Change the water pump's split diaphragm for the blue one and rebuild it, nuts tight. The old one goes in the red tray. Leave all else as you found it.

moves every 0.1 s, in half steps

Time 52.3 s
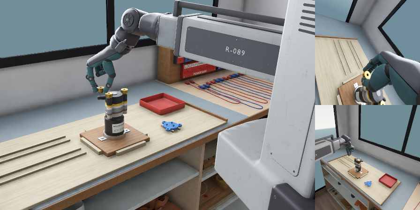C522 R459582482500600500405500532016t515532621i524562622m506565623r492528564l483531556e507533463

R497578448500560500500
R498584457501560502500
R499588464501560502500
R499592471500558500500
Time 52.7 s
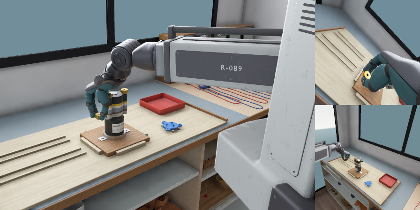C522 R459600472500600500427500569016t515532622i524562622m506565623r492528564l483531556e503547445

R498594477500556500500
R500592483500550500500
R501588487500544500500
R500578493500534500500
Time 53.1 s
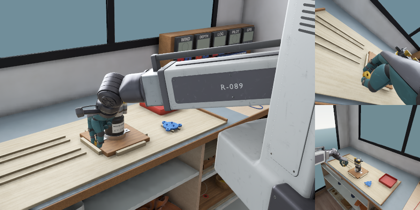C522 R458620468500600500457500590016t515532622i524562622m506565623r492528564l483531556e496563436

R500564497500524500500
R500548500500516500500
R501536502498510501500
R501524502498506501500t502511497i499496499m500491497
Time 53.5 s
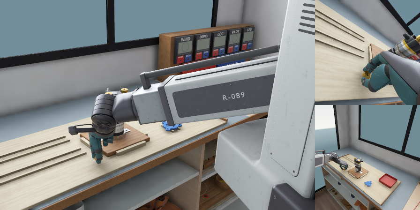C522 R458631467500600500469500595016t515532622i524562622m506565623r492528564l483531556e492573434

R501516502t501508497i499497499m500493497
R501510502
R501506502t501509497
hold
